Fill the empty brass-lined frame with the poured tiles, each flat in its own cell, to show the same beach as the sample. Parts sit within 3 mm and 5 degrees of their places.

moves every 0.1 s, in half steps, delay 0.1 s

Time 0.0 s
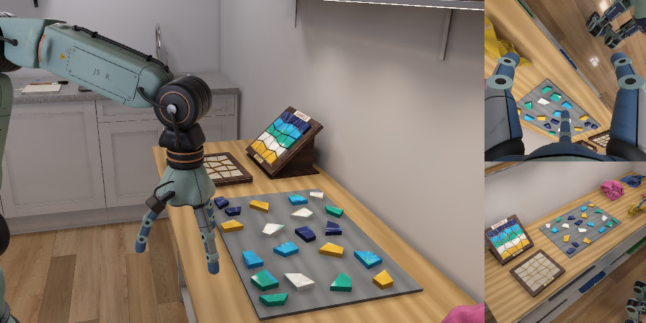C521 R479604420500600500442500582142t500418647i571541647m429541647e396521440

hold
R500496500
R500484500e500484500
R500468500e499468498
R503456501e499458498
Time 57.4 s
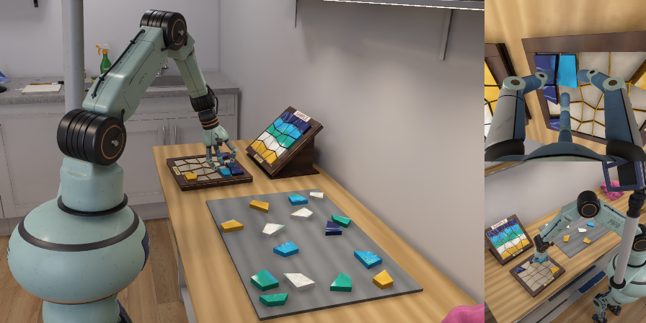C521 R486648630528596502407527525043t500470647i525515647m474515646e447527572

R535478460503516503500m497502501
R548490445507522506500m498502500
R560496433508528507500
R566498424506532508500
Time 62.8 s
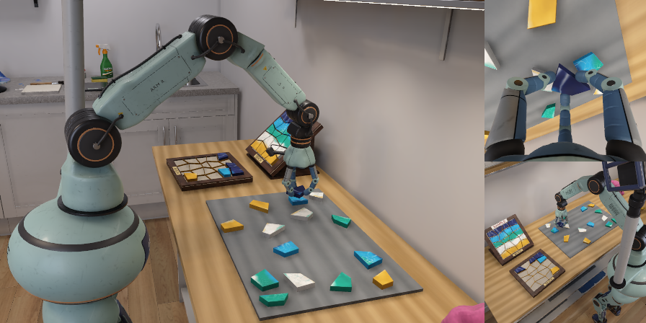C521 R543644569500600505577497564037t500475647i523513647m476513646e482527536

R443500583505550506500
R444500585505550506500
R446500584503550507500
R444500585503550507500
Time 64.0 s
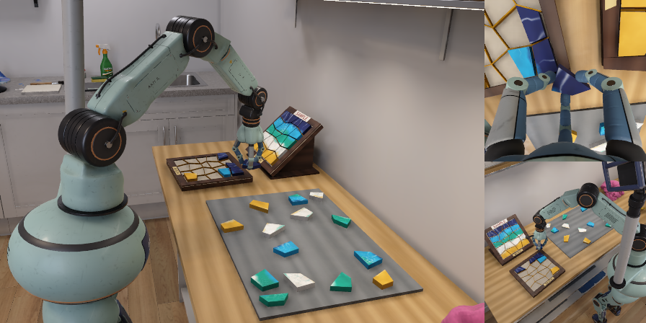C521 R506644626496599514589510455037t500475647i523513647m477514646e465530562

R444500585504550509500
R443500583502550510500
R450500573502544510500
R458502563503536507500
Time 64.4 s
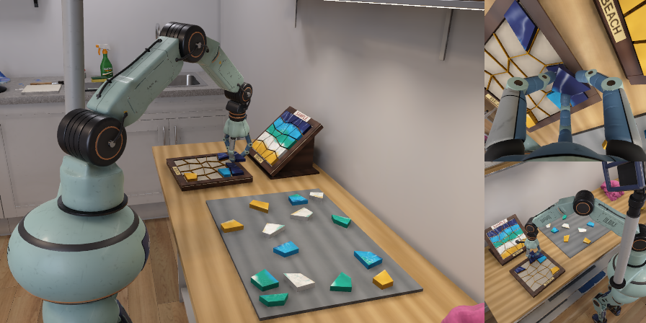C521 R494644645496598517565516426037t500475647i523513647m477514646e459536571

R470508546502526505500
R482512528502518504500i491497497
R490510516
R496502506503504501500
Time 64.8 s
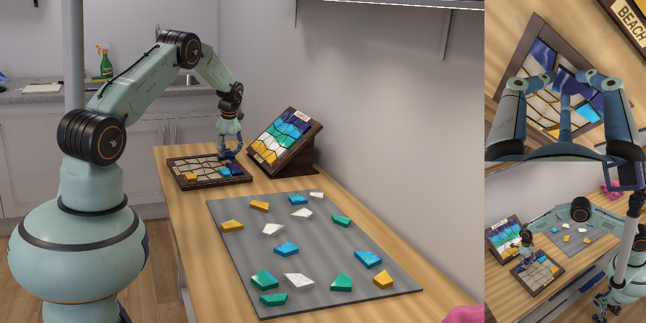C521 R487646656495598519547519414037t500475647i523513647m476514646e456541576

R499500503
hold
hold
hold
hold
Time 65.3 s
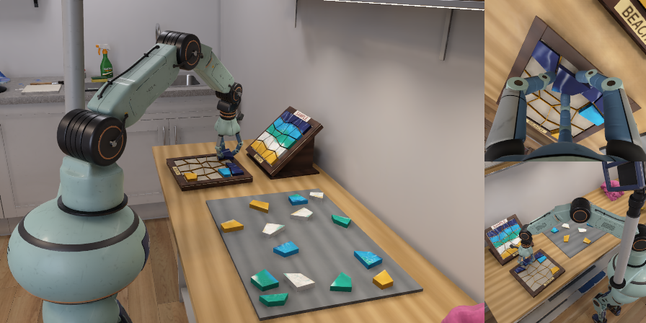C521 R487646657495598520545520413037t500475647i523514647m476514646e456541577

R501506502497496503500
R502514504496494506500
R502522504
R501522502
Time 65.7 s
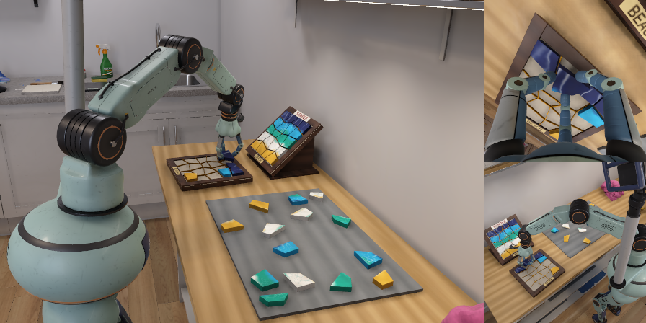C521 R487648657492598518547520414037t500475646i523514647m476514646e457544578

R498520501498500501500
R500514500t500504499i493497498m507497498
Rt500501499i498499499m502499499
R500502500t500499500i501501500m499501500
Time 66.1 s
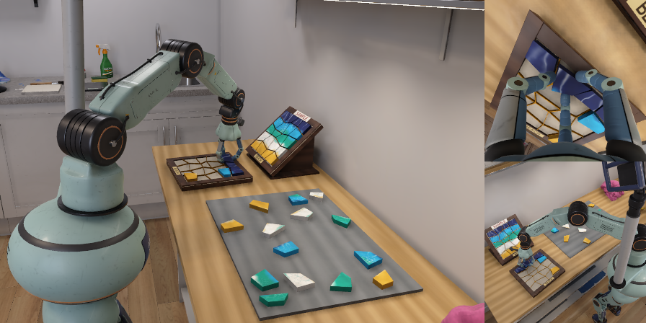C521 R487652657492598518547519414037t500475647i523514647m476514647e457547579

Rt500497500i503502500m497502500
Rt500495500i504502500m496502500
Rt500496500
Rt500497500i501501500m499500500
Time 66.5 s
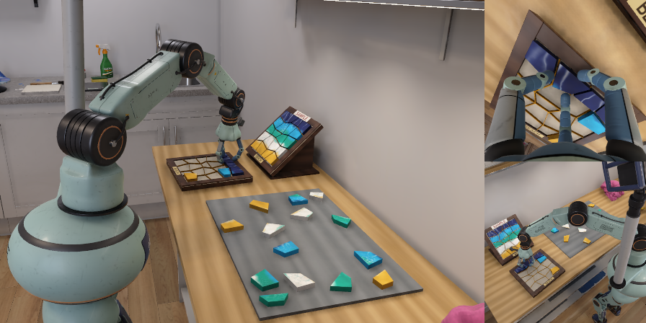C521 R487652657492598518547519414045t500471647i527516647m473516647e457547579

hold
Rt500499500
Ri500499500
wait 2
R500486500
R501472497500498500500
R508464490499492498500
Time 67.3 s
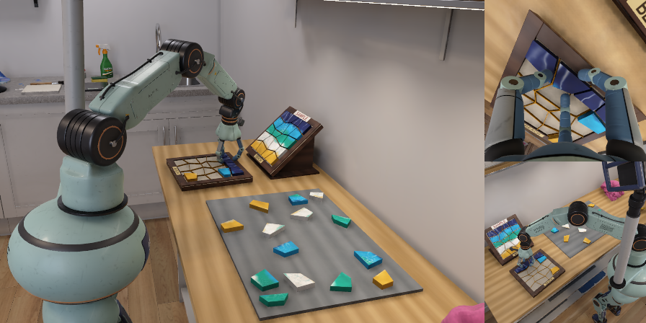C521 R487651657492598518547519414047t500469647i527516647m472516647e457547579

R521464479501486497500i499500500m501500500
R536478464500476496500
R550492446499464492500
R561500431498454490500
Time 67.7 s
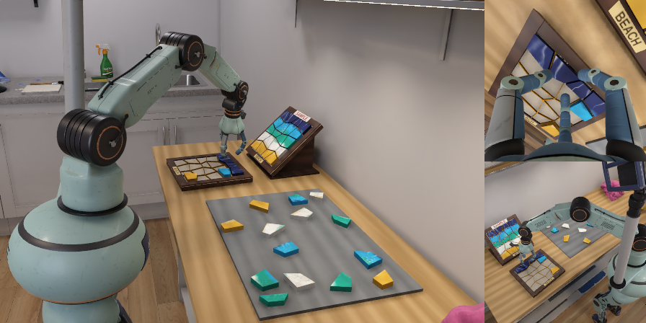C521 R491644653492598517557519420047t500469647i527516647m473516647e459541575

R565500420498450490500
R562500415498448490500
R560500414498448490500
R562500413496448491500
